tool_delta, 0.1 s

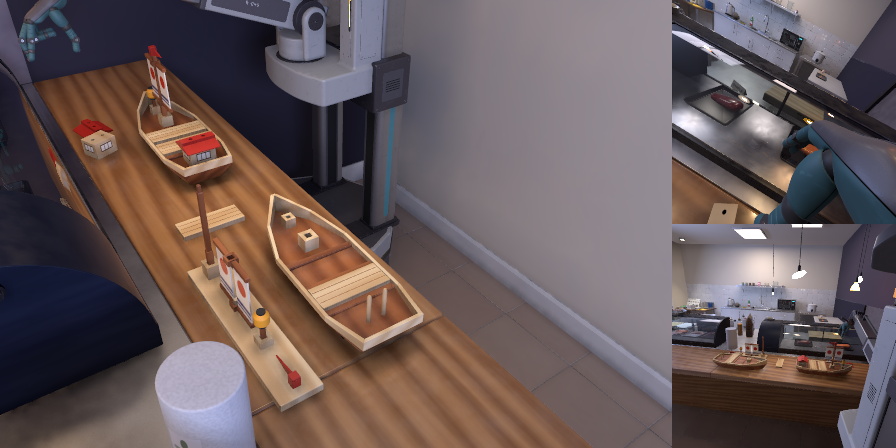R -685 516 1396, 15 97 -19, -83 1 -56, 90, tips 15 -5 122, 24 100 120, 7 101 123, -8 31 78, -18 32 70. Base. Camera 787, 0 60 80, 100 0 0

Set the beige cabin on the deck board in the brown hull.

R513481551507507476501t500500500i500500500m500501500r500500499l500500501
